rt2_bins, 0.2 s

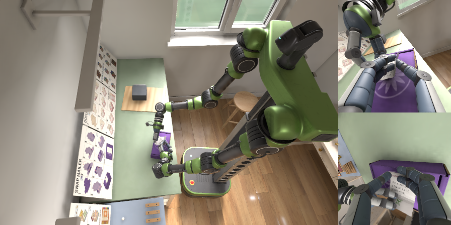R 519 -23 81, 10 52 -85, -10 -84 -53, 11, tips 0 -16 145, 12 13 146, -12 12 145. L 452 -4 89, 15 -98 -16, -89 -6 -46, 0, tips 0 7 144, 12 -5 146, -12 -5 146. Base. Camera 488 547 1387, -4 -53 -85, -100 -2 6

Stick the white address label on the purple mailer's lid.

0 128 128 128 128 128 128 228 128 128 128 128 128 128 128 128 128 128 128 128 128 128 128 254 128 128 128 128 128 128 128 128 128 128 128 128
